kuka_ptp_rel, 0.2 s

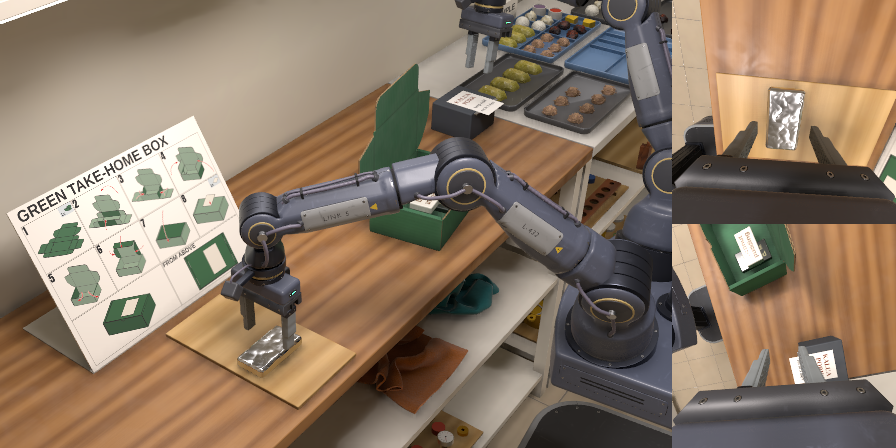R joints 3 30 -7 53 -5 96 -84, 537 -317 218, 0 20 -98, 96 -26 -6, 41. L joints 14 45 -33 49 7 79 48, 540 518 62, 0 0 -100, 100 -10 0, 74. Torso joints 392. Base. Camera -158 1454 1065, 43 -71 -56, -86 -51 -1

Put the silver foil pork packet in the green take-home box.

L: PTP_REL {A1 -0.05, A2 0.05, A3 -0.01, A4 0.26, A5 -0.01, A6 -0.25, A7 0.05}
L: GRIP(71.0)
